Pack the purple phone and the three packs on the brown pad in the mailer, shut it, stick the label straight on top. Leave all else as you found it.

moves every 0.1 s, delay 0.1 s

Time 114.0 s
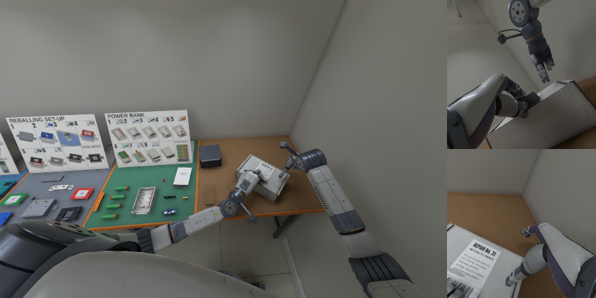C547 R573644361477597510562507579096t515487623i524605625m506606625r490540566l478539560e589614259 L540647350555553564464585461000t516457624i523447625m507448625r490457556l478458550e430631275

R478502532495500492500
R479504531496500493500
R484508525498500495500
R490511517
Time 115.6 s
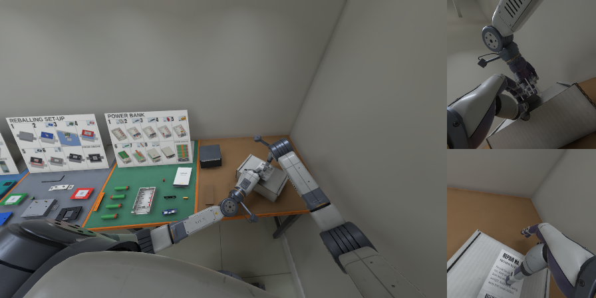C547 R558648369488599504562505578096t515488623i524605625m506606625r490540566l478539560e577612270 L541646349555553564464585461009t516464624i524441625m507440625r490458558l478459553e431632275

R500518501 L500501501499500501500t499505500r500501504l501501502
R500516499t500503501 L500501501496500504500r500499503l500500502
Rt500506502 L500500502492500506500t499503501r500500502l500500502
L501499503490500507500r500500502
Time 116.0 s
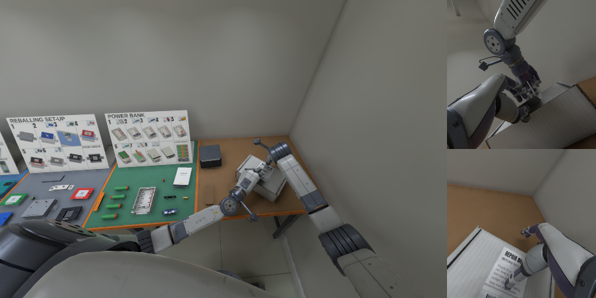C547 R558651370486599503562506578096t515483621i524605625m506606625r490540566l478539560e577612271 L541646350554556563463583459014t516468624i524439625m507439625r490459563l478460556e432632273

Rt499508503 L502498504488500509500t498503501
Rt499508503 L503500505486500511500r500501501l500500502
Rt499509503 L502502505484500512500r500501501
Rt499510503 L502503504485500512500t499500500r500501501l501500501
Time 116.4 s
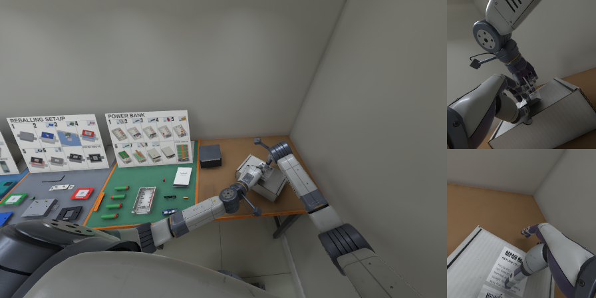C547 R558651370485599503562507578096t515484622i524605625m506606625r490540566l478539560e577612271 L541645351546571553453570446016t515470624i524439625m507439625r490459565l478460558e430629282

Rt500510503 L502502503490501509500
Rt500511503 L501502502t499501501l501501501
Lt499501501
Rt500512504
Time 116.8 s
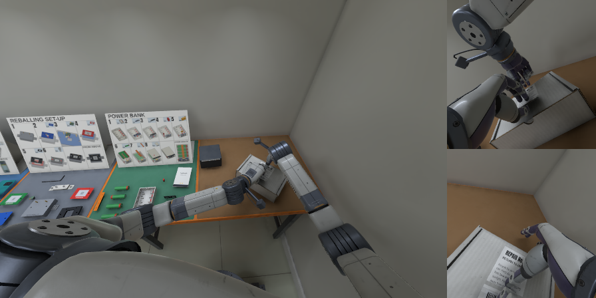C547 R557650370485599502562508578096t515485622i524605625m506606625r490540566l478539560e577612271 L542646351537583542445556438013t515467624i524439625m507439625r490460566l479461560e430624294

hold
Rt500513504
Lt500502501
Rt500513504 L499502500
Rt500514504 L496502497t500502500
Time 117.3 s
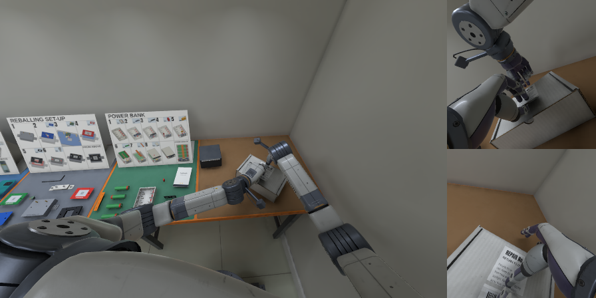C547 R557650370485599502562508578096t515486622i524605625m506606625r490540566l478539560e577612271 L542646351537583542445556438013t514467625i524439625m507439625r490460566l479461560e430624294

L494501494t500503500
L493501492
Rt501515504 L493501492
L494501493
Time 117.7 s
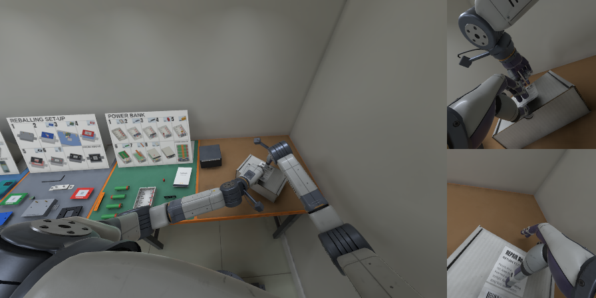C547 R557650370485599502562508578096t515486622i524605625m506606625r490540566l478539560e577612271 L539646347537583542445556438014t515468625i524439625m507439625r490460566l479461560e427625291

L496501496499500500500
R501513500t501515504 Lt500499500
Rt501516504
Lt500498500
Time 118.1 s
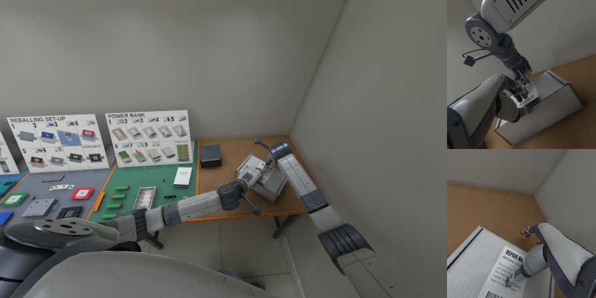C547 R557650370485599502562508578096t515486622i524605625m506606625r490540566l478539560e577612271 L537646345537583541445556437014t515468625i524439625m507439625r490460566l479461560e425625290

hold
Rt501517504
hold
L501502503
Rt502517504 L501503504
hold
Rt502518504
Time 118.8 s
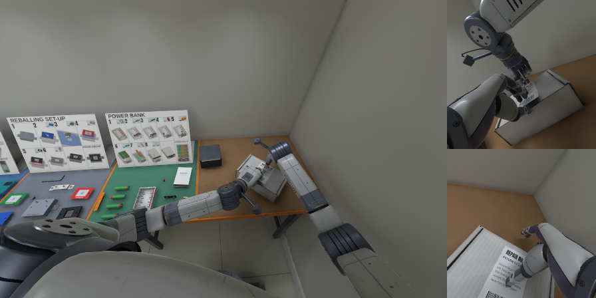C547 R557650370485599502562508578096t515487623i524605625m506606625r490540566l478539560e577612271 L537646346537583541445556438013t515467625i524439625m507439625r490460566l479461560e425625290

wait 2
R500502499 L495497499503499498500t500509500i500491500m500491500
R498492497503500496500 L489493495506498495500t500513500i500487500m500486500
R493486490506500495500 L481488490510498492500e480505471
R487486483507500495500t501507502 L476483487513498490500i500494500e478505462
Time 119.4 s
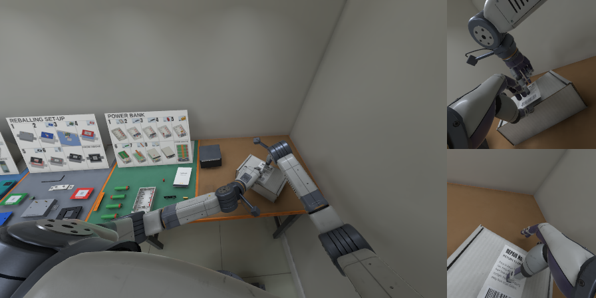C547 R556649368486599502562507578094t516497625i524605625m506606625r490540566l478539560e577612270 L535645344539580545448560439028t515474625i524432625m507431625r490460566l479461560e423626286

R485495481506501495500t499492499 L473480485514498489500
R488506485505500496500t499486497 L471480486513497490500
R494515493t499487497 L467482494510498493500
R499516499501500499500t499492498 L465484502506499496500
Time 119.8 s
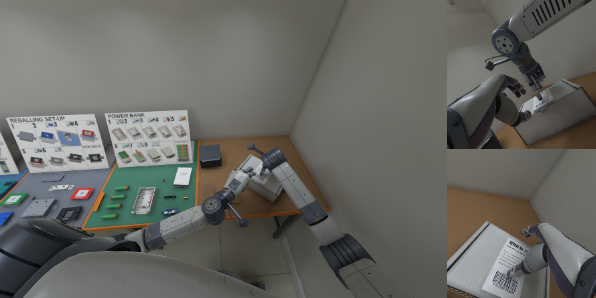C547 R552646362493599511562496578094t516496625i524605625m506606625r490540566l478539560e577617264 L525636340548564560460577450039t515480625i524426625m507425625r490460566l479461560e414628269

R501511501t499496499 L469487507
R500509499t500498499 L476490507
R500499499e503498501 L488495505
R501490502e504495505
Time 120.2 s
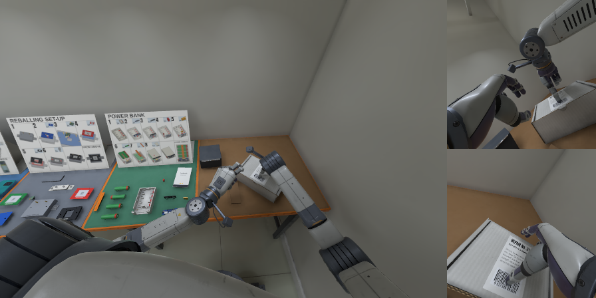C547 R552649362493599512562495578096t515488623i524605625m506606625r490540566l478539560e577617264 L512630341550559563463581454040t515480625i524426625m507425625r490460566l479461560e404624264

R509487512499500500500t499498500
R518489523497500502500 L500500500
R524495532495500504500t500500501
R526502534494500505500
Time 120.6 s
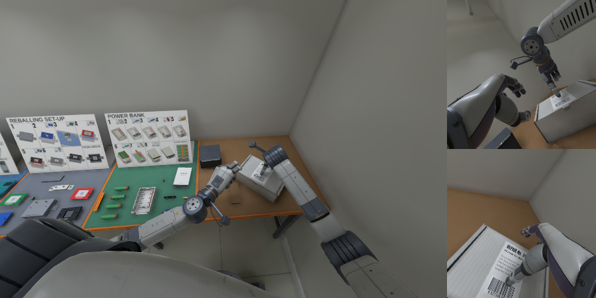C547 R556644368491599508562499578096t515487623i524605625m506606625r490540566l478539560e578611271 L511630342550559564463581454040t515480625i524426625m507425625r490460566l479461560e403624264

R519510524 L500501500
R511515513499500501500
R504517504
R501515502
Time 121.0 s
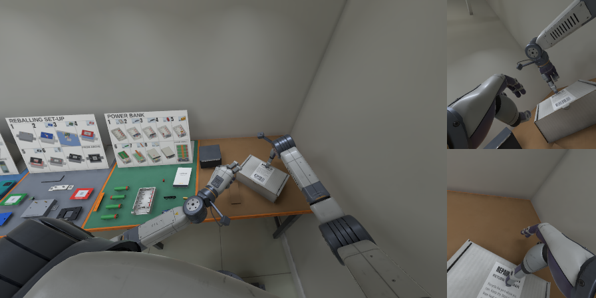C547 R563649376487599503562505578096t515488623i524605625m506606625r490540566l478539560e576608275 L511630341550559564463581454040t515480625i524426625m507425625r490460566l479461560e403624264

R500512500
R499508499
R499499498t500504502
R498487497t500505502
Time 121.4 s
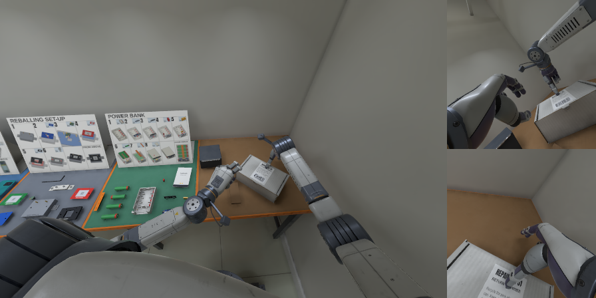C547 R563650377486599503562506578096t515485621i524605625m506606625r490540566l478539560e576607276 L511630342550559564463581454040t515480625i524426625m507425625r490460566l479461560e403624264

R496471494501500498500
R493459490501500497500e509495501
R490456485501500496500t500499500
R489460483501500495500
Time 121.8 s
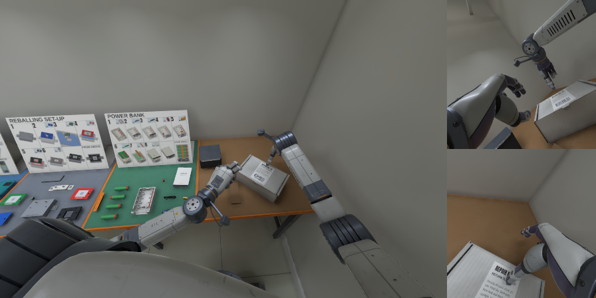C547 R561637374489599504562503578096t515489623i524605625m506606625r490540566l478539560e579606275 L511630342550559563463581454040t515480625i524426625m507425625r490460566l479461560e403624264

R490468485500500496500
R492477489
R496487494499500499500
hold
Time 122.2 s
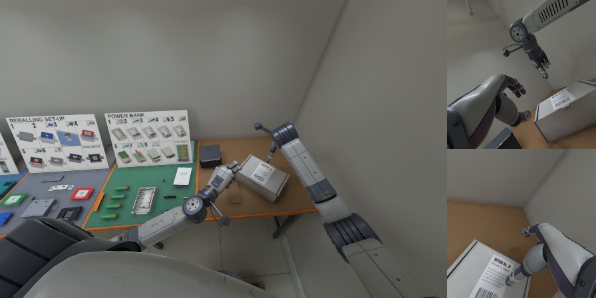C547 R558625368494600505562500578096t515488623i524605625m506606625r490540566l478539560e580605276 L511630342550559564463581454040t515480625i524426625m507425625r490460566l479461560e403623264

hold
hold
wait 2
L499500499
L499499498
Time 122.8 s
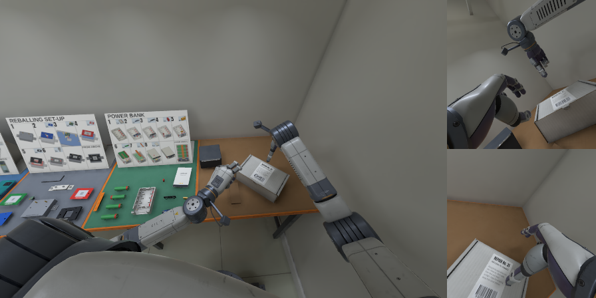C547 R558625368494600504562500578096t515488623i524605625m506606625r490540566l478539560e580605276 L511630341550559564463581454040t515480625i524426625m507425625r490460566l479461560e403623264

hold
hold
hold
hold
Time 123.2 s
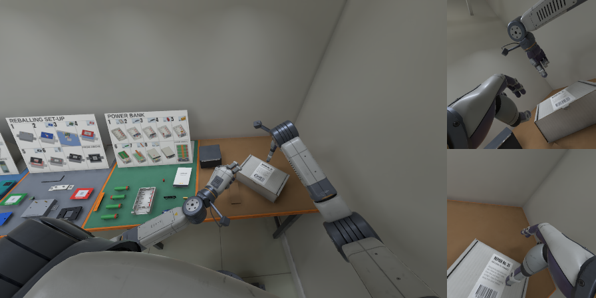C547 R558625368494600504562500578096t515488623i524605625m506606625r490540566l478539560e579605276 L511630341550559564463581454040t515480625i524426625m507425625r490460566l479461560e403623263

hold
hold
hold
hold
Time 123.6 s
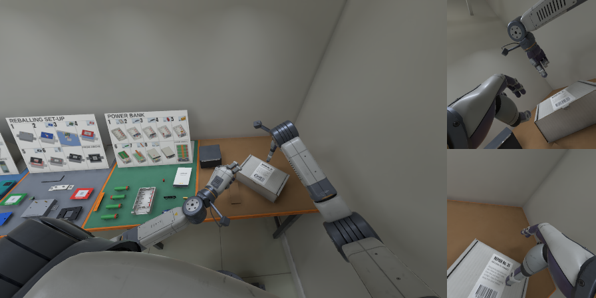C547 R557625368494600504562500578096t515488623i524605625m506606625r490540566l478539560e579605276 L511630341550559564463581454040t515480625i524426625m507425625r490460566l479461560e403623263

hold
hold
hold
hold
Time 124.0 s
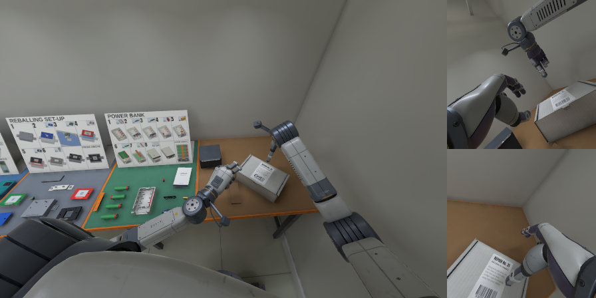C547 R557625368494600504562500578096t515488623i524605625m506606625r490540566l478539560e579605276 L511630341550559564463581454040t515480625i524426625m507425625r490460566l479461560e403623263

done
